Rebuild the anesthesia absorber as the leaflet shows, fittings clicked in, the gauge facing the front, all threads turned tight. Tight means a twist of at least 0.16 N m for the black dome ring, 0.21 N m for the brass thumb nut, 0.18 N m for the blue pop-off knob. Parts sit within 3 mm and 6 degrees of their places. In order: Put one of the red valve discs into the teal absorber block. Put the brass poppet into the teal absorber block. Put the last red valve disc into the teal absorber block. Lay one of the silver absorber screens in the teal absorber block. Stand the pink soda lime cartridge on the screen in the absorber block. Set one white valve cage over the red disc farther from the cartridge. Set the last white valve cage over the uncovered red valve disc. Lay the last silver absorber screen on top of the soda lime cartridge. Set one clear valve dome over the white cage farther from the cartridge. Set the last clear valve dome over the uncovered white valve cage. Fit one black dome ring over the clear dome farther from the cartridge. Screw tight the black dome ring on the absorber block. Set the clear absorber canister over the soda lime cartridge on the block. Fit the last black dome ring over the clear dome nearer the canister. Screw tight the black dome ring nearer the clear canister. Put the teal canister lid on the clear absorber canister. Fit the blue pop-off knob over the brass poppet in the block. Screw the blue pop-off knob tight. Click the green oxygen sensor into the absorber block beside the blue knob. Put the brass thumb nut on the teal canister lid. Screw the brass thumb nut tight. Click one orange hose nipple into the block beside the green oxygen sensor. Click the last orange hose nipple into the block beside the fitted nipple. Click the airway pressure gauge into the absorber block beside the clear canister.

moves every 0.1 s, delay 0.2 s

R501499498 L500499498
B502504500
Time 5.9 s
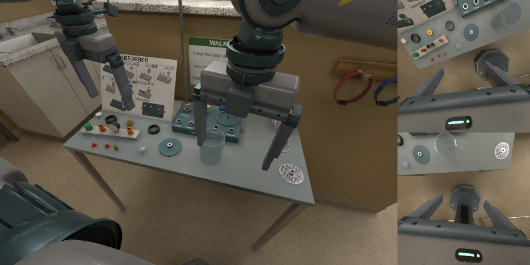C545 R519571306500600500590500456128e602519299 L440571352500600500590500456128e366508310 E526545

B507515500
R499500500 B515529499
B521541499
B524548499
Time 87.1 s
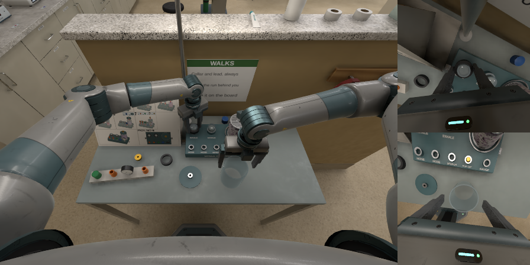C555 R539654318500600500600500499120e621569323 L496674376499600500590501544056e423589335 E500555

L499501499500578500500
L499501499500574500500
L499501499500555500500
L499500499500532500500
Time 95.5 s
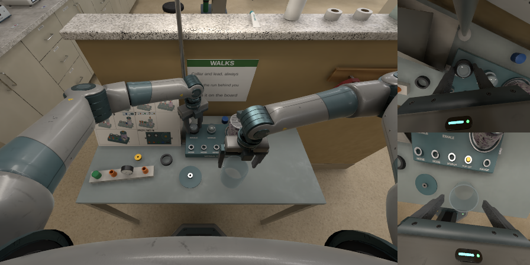C555 R539654318500600500600500499120e621569323 L496674376499600500591501541056e423588336 E500555

L499499500501577499500
L499499500500574499500
L499499500500554499500
hold
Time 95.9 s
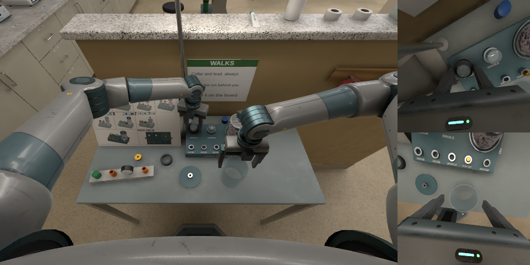C555 R539654318500600500600500499120e621569323 L496674376499600500591501458056e424584337 E500555

hold
hold
L500499500500501499500
hold
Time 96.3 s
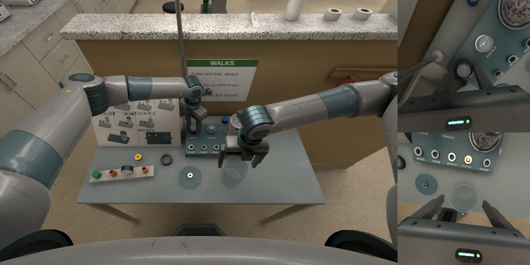C555 R539654318500600500600500499120e621569323 L496674376499600501570501428056e424582338 E500555

hold
L500499500500499499510
L501499500500495499500
L501499499500475499500e501510497
L500499498500452500500
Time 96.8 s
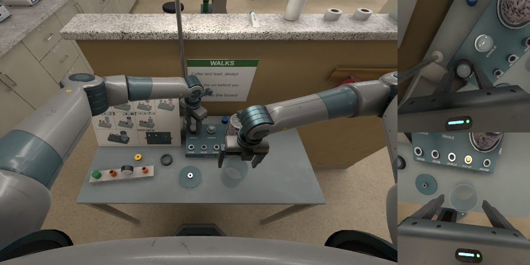C555 R539654318500600500600500499120e621569323 L496674376499600501569501428062e424581338 E500555

L499499498500434500500
L499499498500427500500
L500499499500424500500
L499499499500423500500
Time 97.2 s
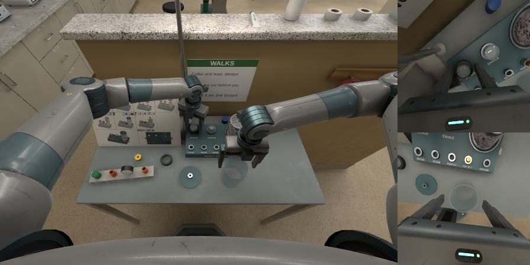C555 R539654318500600500600500499120e621569323 L496674376499600500592501461066e424584337 E500555

L500499499500423500500
L499499498500423500500
L499499499500423500500
L499499499500423500500
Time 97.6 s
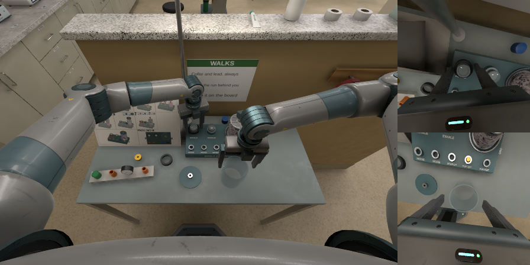C555 R539654318500600500600500499120e621569323 L496674376499600500590501544066e423588335 E500555

L500499499500423500500
L500499499500423500500
L500499498500423500500
L499499499500423500500e504519492
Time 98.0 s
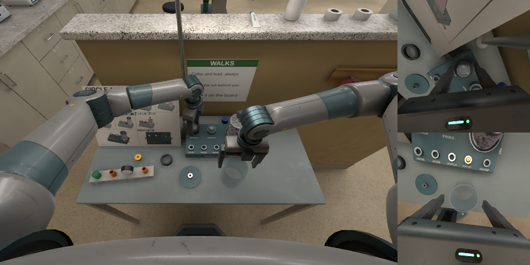C555 R539654318500600500600500499120e621569323 L496674376500600499526501597066e423593334 E500555

L499500498500423501500
L499499499500427501487
L499500499500447501500
L498499499500475500500
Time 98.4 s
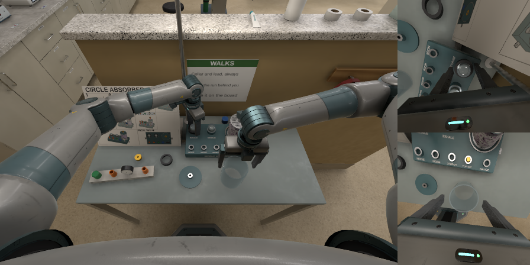C555 R539654318500600500600500499120e621569323 L496674376500600499444501583066e424598331 E500555

L499499498501513500500
L499499498500544500500
L499499498500564500496
L499499498500574500500
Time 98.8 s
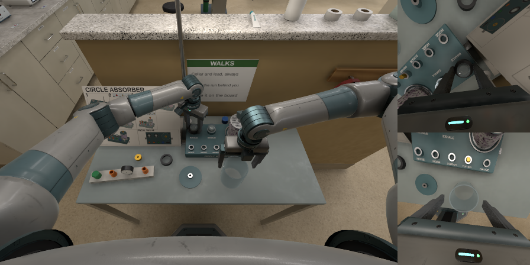C555 R539654318500600500600500499120e621569323 L496674376500600499416501555056e424601330 E500555

L499499499500576500500
L499499499500577500500
L499499499500577500500
L499499499500577499500
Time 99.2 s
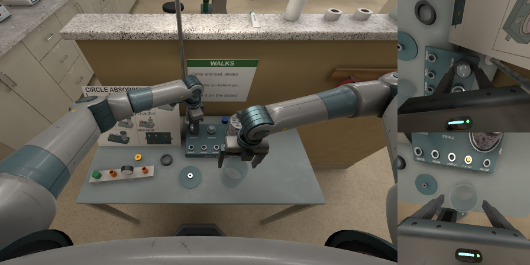C555 R539654318500600500600500499120e621569323 L496674376500600499476501597056e424595332 E500555

L499499499500577499500
L499499499500577499500
L499499499500577500500
L499499500501577500500
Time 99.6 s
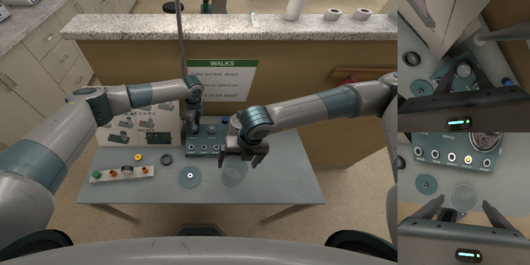C555 R539654318500600500600500499120e621569323 L496674376500600499557501582056e423590335 E500555

L499499500501577499500e501490504
L499499500501577499500
L499499500500577499500
L499499500500574499500
